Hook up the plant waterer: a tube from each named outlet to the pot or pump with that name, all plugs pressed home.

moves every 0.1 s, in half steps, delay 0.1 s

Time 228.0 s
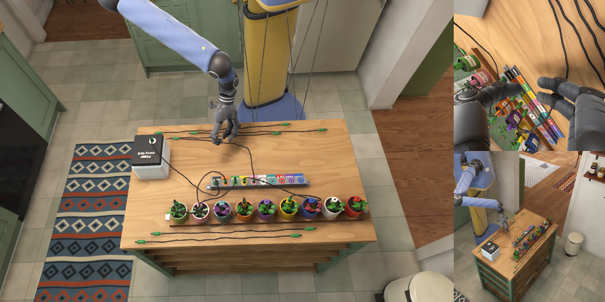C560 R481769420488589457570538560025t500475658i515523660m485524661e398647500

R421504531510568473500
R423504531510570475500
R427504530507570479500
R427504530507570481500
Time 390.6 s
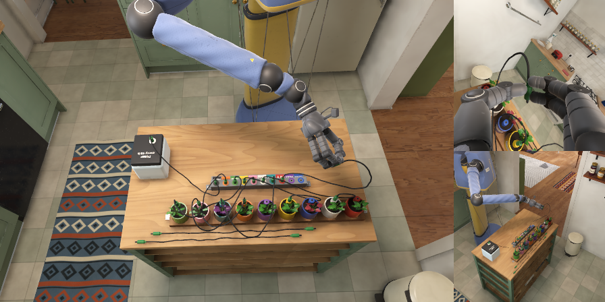C560 R582709356546535419435451442002t500484660i515507661m485512661e439650456

R608476453485516480500t500523484i500480487m500481488e603540440
R602502462485522476500e617556442
R595526471488528472500e629568448
R575562486492534469500t500524483i500479486m500479488e633578456
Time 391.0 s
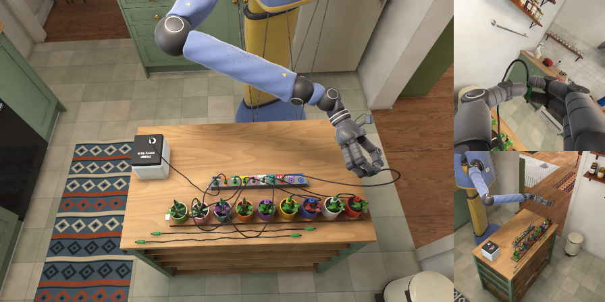C560 R604706345539520410420459456002t500484660i515507662m485512661e464660444

R552596503495538467500e636588469
R524614518497536467500t500525482i500478485m500479487e626590481
R504620527499530467500e608580493
R490620531498526471500e597574500
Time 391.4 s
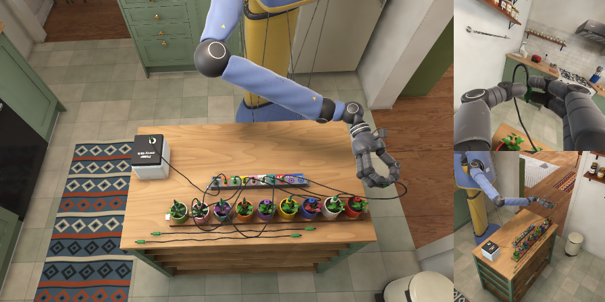C560 R613727345519511403404480479002t500484660i515507662m485511661e489677439

R483620534496524473500e594578507
R486610528493520479500e588598521
R489596521490518486500e576602531
R492578515489514492500e567584530
